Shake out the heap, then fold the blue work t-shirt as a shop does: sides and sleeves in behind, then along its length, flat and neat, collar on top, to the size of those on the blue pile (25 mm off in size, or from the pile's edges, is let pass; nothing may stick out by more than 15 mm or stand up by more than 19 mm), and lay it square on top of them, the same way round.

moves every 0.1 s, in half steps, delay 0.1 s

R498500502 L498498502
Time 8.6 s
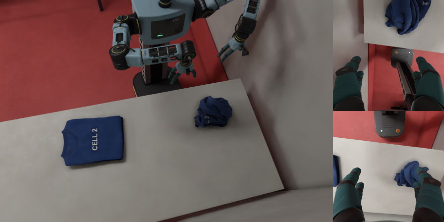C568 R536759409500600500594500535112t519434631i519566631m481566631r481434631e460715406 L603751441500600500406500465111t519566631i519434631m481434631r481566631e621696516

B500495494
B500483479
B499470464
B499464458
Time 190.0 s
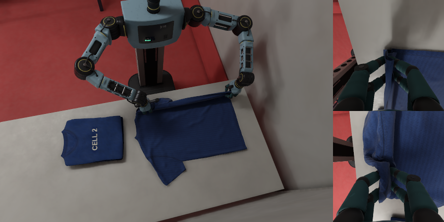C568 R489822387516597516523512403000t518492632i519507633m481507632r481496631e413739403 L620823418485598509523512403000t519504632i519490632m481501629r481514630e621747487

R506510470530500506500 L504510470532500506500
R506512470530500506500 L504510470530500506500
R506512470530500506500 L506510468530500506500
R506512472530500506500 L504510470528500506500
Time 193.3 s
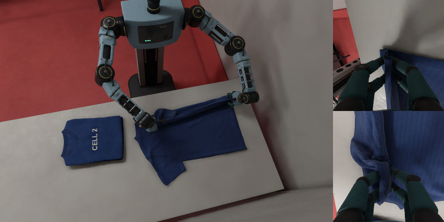C568 R498822358516597518523514404000t518492632i519507632m481507632r481496631e436745399 L621826409478590538521542412000t519504631i519490632m481501629r481514630e610754459

hold
R498498502
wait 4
R498508500
R498518500
R498526498
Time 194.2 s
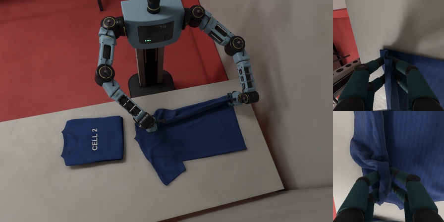C568 R498823358516597518523514404000t518492632i519507632m481507632r481496631e436745399 L621826409478590538521542412000t519504631i519490632m481501629r481514630e610754459

R498526498
hold
R498510500498498500500
hold
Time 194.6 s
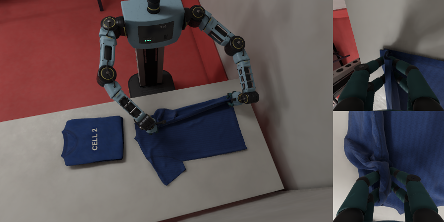C568 R498826358516597518523514404000t518492632i519507632m481507632r481496631e438748399 L621826409478590538521542412000t519504631i519490632m481501629r481514630e610754459

hold
hold
R498500502500500498500i500462471m500463472r500535473
Rt501517490i500474482m500475483r500523484
Rt501495498i500501496m500501496r500497497
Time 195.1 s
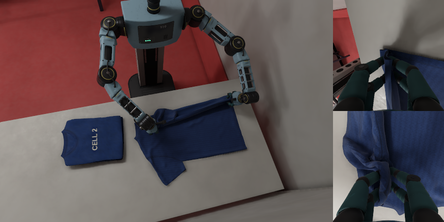C568 R499827357516597518523514404000t518492632i519507632m481507632r481496632e438748399 L621826409478590538521542412000t519504631i519490632m481501629r481514630e610754459

R496498504t501481500i500521499m500521499r500477500
Rt500476500i500525499m500524499r500473500
Rm500521500r500476500
Rt500492500i500510500m500510500r500489500
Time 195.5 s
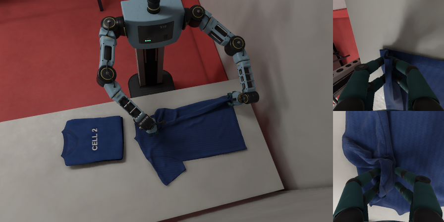C568 R498827358516597518523513404036t519473631i519525631m481525631r481475631e438748399 L621826409478590538521542412000t519504631i519490632m481501629r481514630e610754459

Rt500499500m500503500r500497500
hold
Rr500501500
hold
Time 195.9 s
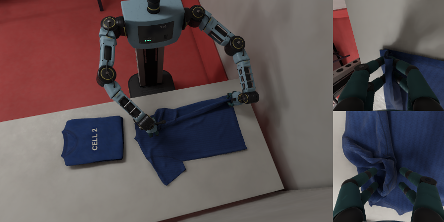C568 R498827358516597518523514404046t519469631i519531631m481531631r481469631e438748399 L622826409478590538521542412000t519504631i519490632m481501629r481514630e610754459

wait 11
R500498500
hold
hold
hold
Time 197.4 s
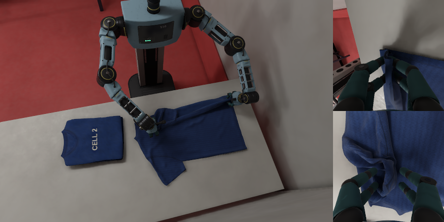C568 R499827357516597518523514404046t519469631i519531631m481531631r481469631e438748399 L621826409478590538521542412000t519504631i519490632m481501629r481514630e610754459

R498500502
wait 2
R496482500t500488500i500512500m500512500r500488500
R496466498t500476500i500524500m500524500r500476500e500480498
R494452496t500475500i500525500m500525500r500475500
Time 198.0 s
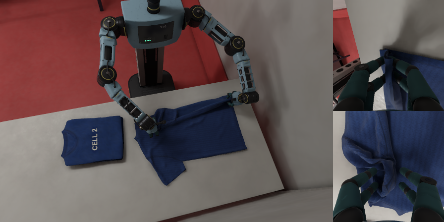C568 R499827357516597518523514404050t519467631i519533631m481533631r481467631e438748399 L621826409478590538521542412000t519504631i519490632m481501629r481514630e610754459

R494448494
R494446494
R494446494
R496446496
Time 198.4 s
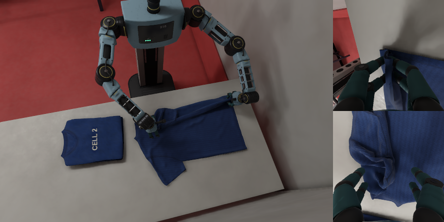C568 R498819356516597517524513404098t519442631i519557631m481557631r481443632e437744399 L621826409478590538521542412000t519504631i519490632m481501629r481514630e610754459

R496444502500498500500
R499442512496488502500
R505440522492474503500
R508438533488464505500e494454502
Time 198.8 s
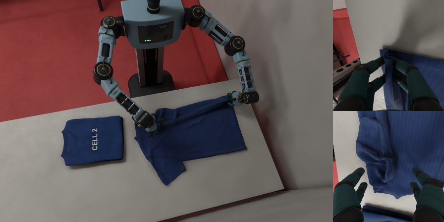C568 R498810356516597517525513404100t519442631i519558631m481558631r481443631e435740399 L621826409478590538521543412000t519504631i519490632m481501629r481514630e610754459

R510436539488460507500
R511436543488458507500
R511436543488458507500
R511436543488458505500
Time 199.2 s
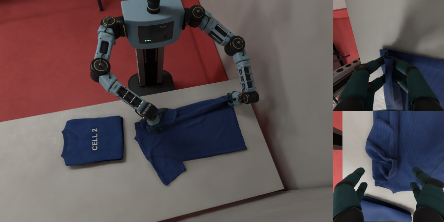C568 R500801361510599513543507410100t519442631i519558631m481558631r481442631e433732399 L621826409478590538521543412000t519504631i519490632m481501629r481514630e610754459

R511436545488458505500
R511436545488458505500
R511438545486456507500
R511440545486456507500
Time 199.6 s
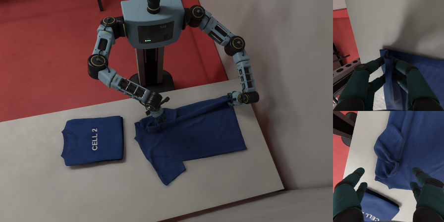C568 R502791367504600507563503422100t519442631i519558631m481558631r481442631e432726400 L621826409478590538521543412000t519504631i519490632m481501629r481514630e610754459

R511444545488458505500e503462508
R511454547492456503500
R509464549496456502500
R509474549498456502500
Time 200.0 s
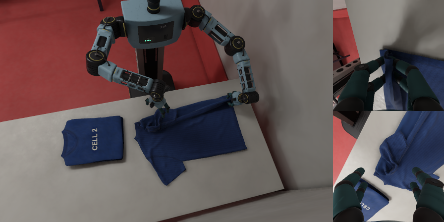C568 R504782374501600500579500439100t519442631i519558631m481558631r481442631e432720401 L622826409478590538521543412000t519504631i519490633m481501629r481514630e610754459

R509480551500456502500
R509484551502454500500
R509484551502454500500
R509484551502454500500
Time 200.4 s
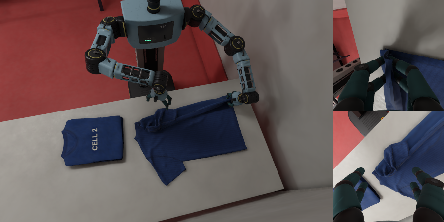C568 R506778382500600499592500460100t519442631i519558631m481558631r481442631e432718402 L621826410479590538521542412000t519504631i519490633m481501629r481514630e610754459

R509486551500456500500
R509486551500456500500e506492502
R509486551500456500500e508490503
R509486551500454500500e510490503
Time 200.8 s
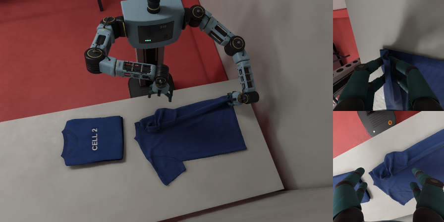C568 R507776389500600499599500484100t519442631i519558631m481558631r481442631e432718402 L621826409478590538521543412000t519504631i519490633m481501629r481514630e610754459

R509486551502454500500
R509486551502454500500
R509486549502458500500
R506490536500468500500
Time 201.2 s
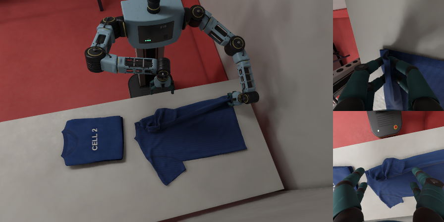C568 R509774397500600499600500509100t519442631i519558631m481558631r481442631e433716403 L621826410478590538521543412000t519504631i519490633m481501629r481514630e610754459

hold
hold
hold
hold
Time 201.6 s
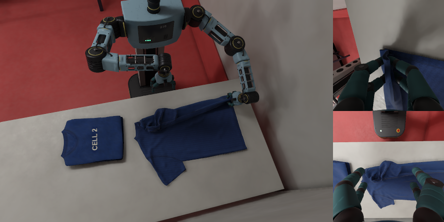C568 R510773401500600499597500523100t519442631i519558631m481558631r481442631e434716403 L622826410478590538521543412000t519504631i519490633m481501629r481514630e610754459

R496528506496500500500t500505500i500495500m500494500r500505500
R493556510492500497500t500511500i500489500m500488500r500511500
R491578513488500497500t500511500i500489500m500488500r500511500e496520494
R491586515486500495500t500511500i500489500m500488500r500511500e496522494
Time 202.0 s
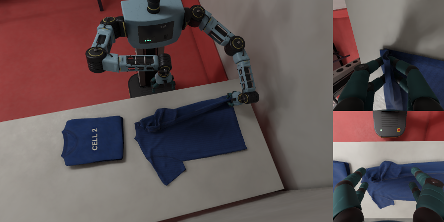C568 R510776402500600498597500523090t519447631i519553631m481553631r481447631e433717402 L621826409478590538521543412000t519504631i519490633m481501629r481514630e610754459

R491588515486500495500t500511500i500489500m500490500r500511500e500522494
R491590515486500495500t500503500i500495500m500494500r500505500
R491590515486500495500t500512499i500481498m500481498r500519498
R491590515486500497500t500503500i500496500m500495500r500504500
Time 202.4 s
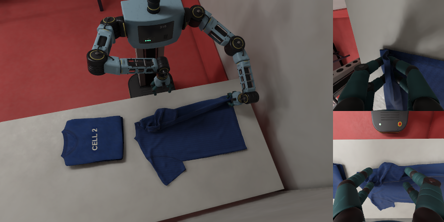C568 R509790404502600490597500523066t519459631i519541631m481541631r481459631e433720401 L621826410478590538521543412000t519504631i519490633m481501629r481514630e610754459

R489590515486500497500t500514498i500482497m500482497r500518497
R489584515486500497500t500497500i500505500m500506500r500495500
R491560511
R495534510
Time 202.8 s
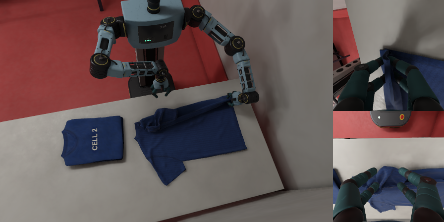C568 R508805405503598483597501523044t519469630i519529630m481527630r481471630e435726400 L621826409478590538521543412000t519504631i519490633m481501629r481514630e610754459

R498512504496500498500
hold
hold
hold
